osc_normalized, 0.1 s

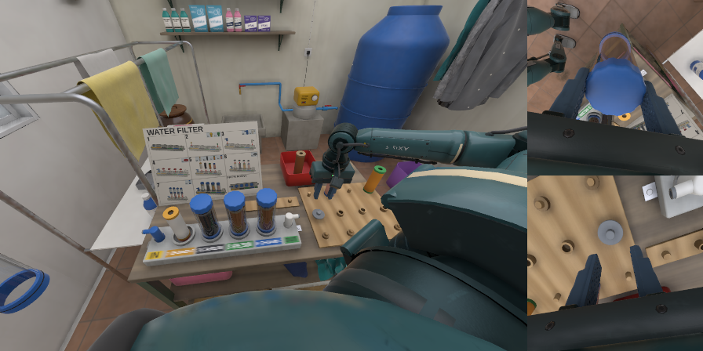R 304 -425 134, 0 1 -100, 57 82 1, 34. L 392 224 378, 0 0 -100, 100 6 0, 57. Base. Head -35 42. Camera 98 -47 565, 61 -42 -67, -57 -82 0

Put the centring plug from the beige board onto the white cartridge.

[-0.003, -0.008, -0.068, 0.000, 0.000, 0.000, 0.37, 0.000, 0.000, 0.000, 0.000, 0.000, 0.000, 0.14, 0.000, 0.000, 0.000, 0.000, 0.000]
